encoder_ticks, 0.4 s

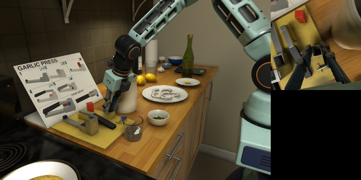R joints 29 40 56 113 -76 44 -94, 573 85 57, 40 -9 -91, -22 -98 -1, 26. Torso joints 393. Base. Camera 132 638 401, 46 -81 -36, -87 -49 -2
2382,2508,2684,3337,1182,2543,973,26,393,0,0,2048

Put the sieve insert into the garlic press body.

2405,2496,2722,3327,1214,2568,941,18,394,0,0,2048
